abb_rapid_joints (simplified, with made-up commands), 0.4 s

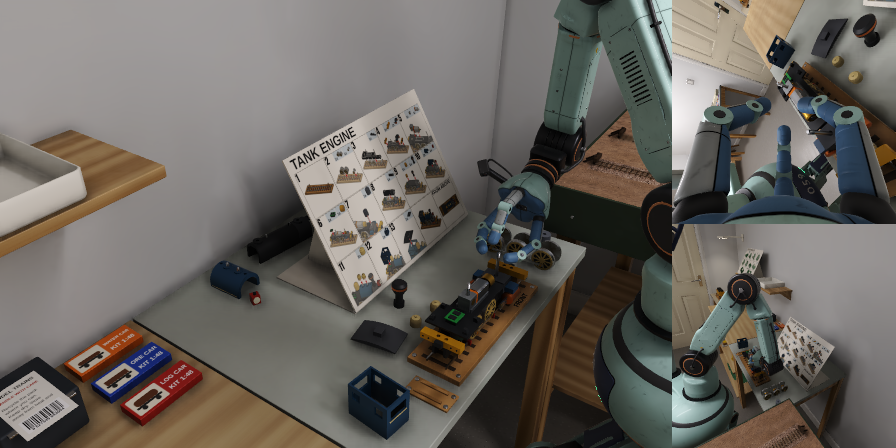R joints 55 23 139 57 78 5, 240 -54 142, 36 84 -41, -15 -39 -91, 36, tips 0 -26 147, 23 13 147, -23 13 147. Torso joints 243. Base. Camera 242 880 744, 24 -82 -52, -96 -26 -3
MoveAbsJ [55.3,23.4,139.5,57.3,78.3,5.3], v10, fine, tool0;
g_MoveTo 35.9;
Set_thumb [0.0,-25.5,147.0];
Set_index [22.7,13.2,146.6];
Set_middle [-22.5,13.1,146.6];
Set_torso [243.1];
Set_base [0.0,0.0,0.0];

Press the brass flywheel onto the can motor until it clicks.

MoveAbsJ [53.1,16.3,140.2,55.0,71.5,12.3], v80, fine, tool0;
Set_thumb [0.0,-25.4,147.0];
Set_index [22.5,13.7,146.8];
Set_middle [-22.5,12.9,146.7];
Set_base [0.2,0.0,0.0];
